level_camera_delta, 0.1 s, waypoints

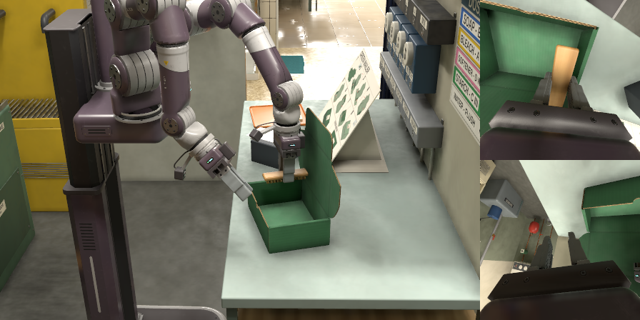R -11 717 1283, 66 70 -27, 7 31 95, 33. L 99 796 1515, -1 100 1, -20 -1 98, 33. Base. Camera 909, -1 44 90, 100 3 0

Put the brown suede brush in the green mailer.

R500500500500500500500 L493564493500500500491 B500501500
